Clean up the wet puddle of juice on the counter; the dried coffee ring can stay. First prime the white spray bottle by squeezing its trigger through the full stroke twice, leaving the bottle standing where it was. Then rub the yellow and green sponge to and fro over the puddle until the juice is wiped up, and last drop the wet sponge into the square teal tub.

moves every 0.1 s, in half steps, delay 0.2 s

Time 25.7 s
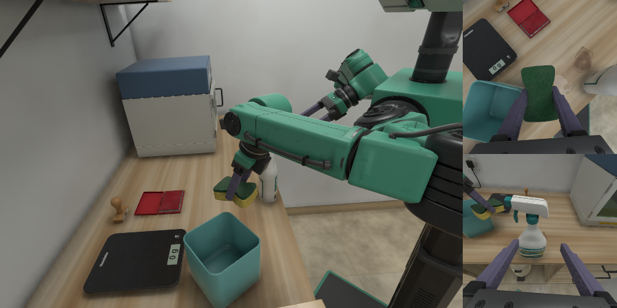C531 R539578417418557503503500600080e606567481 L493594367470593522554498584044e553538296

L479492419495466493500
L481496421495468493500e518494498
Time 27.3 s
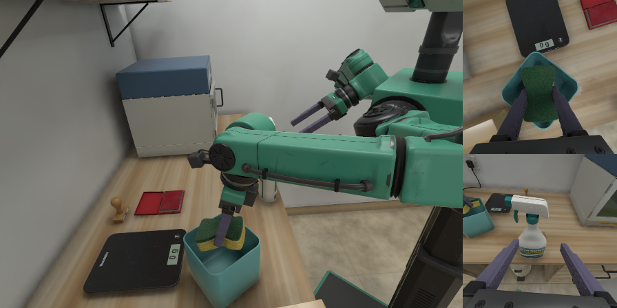C531 R539578417418557503503500600080e606567481 L485602339472596505516500599044e561535295

L504554500
L504538500500500500524
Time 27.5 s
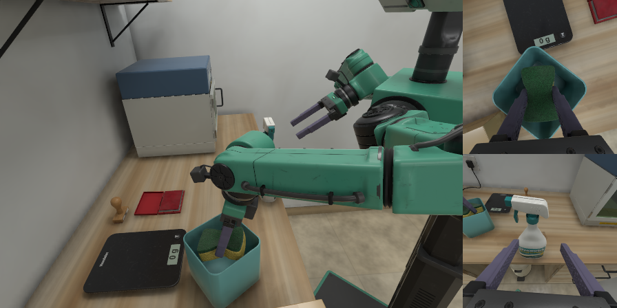C531 R539578417418557503503500600080e606567481 L485610339472596505516500599044e559536295

L502518500
hold
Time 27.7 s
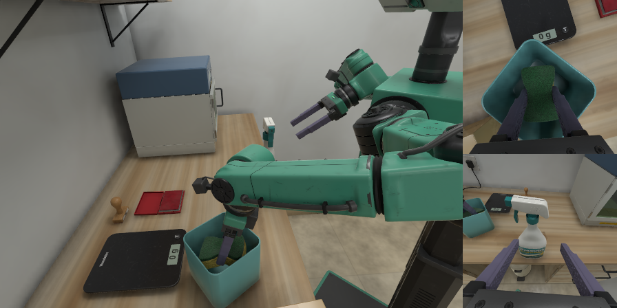C531 R539578417418557503503500600080e606567481 L485615339472596505516500599044e557536295

hold
L504496500
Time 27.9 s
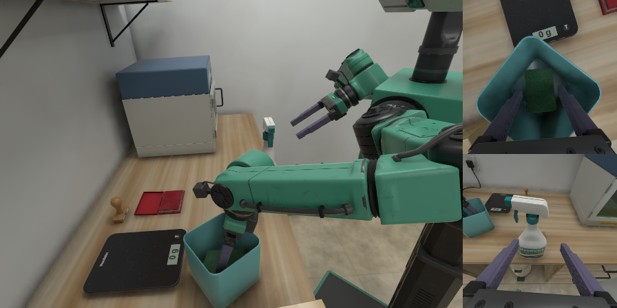C531 R539578417418557503503500600080e606567481 L485617339472596505516500599068e556536296

hold
hold
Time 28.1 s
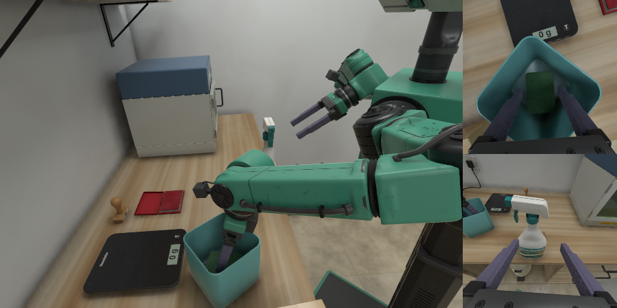C531 R539578417418557503503500600080e606567482 L485617339472596505516500599068e556536296

hold
L504482498
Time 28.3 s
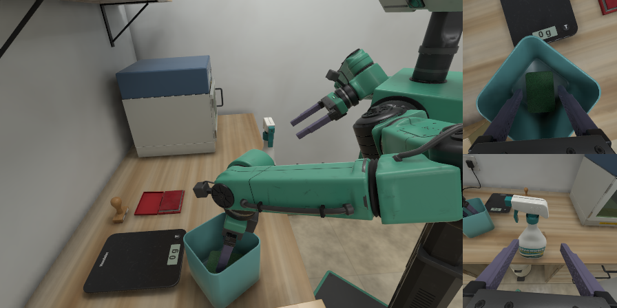C531 R539578417418557503503500600080e606567481 L485617339472596505516500599068e556536296

L508462499e516498498
L512440497e525500497
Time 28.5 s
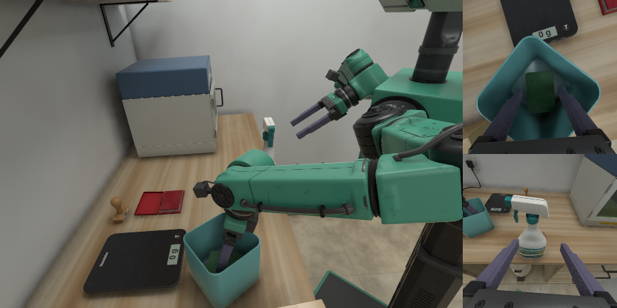C531 R539578417418557503503500600080e606567481 L485617339472596505516500599068e556536296

L518424498500500500504
L533420496
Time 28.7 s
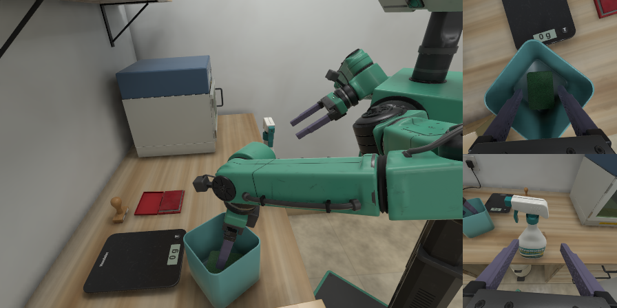C531 R539578417418557503503500600080e606567481 L486611339472596505516500599068e558536295

L545424493500500500510e551518492
L555438492e552544488
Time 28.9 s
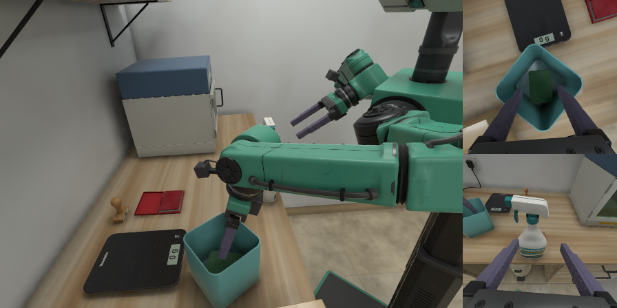C531 R539578417418557503503500600080e606567481 L488603339472596505516500599068e562535295

L559454491e548554489
L547470491e533544494
